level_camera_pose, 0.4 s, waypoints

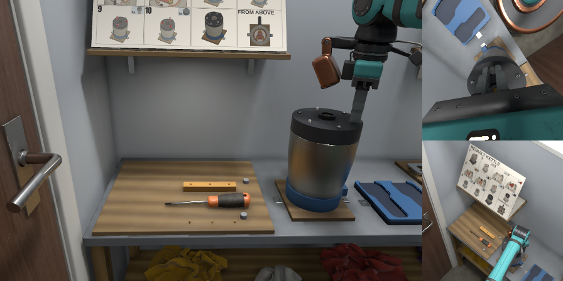R 321 209 625, 0 100 1, -41 1 -91, 14. Base. Camera 451, 1 41 91, 100 -3 0
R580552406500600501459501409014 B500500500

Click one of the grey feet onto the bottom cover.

R580557406500600500459500409007
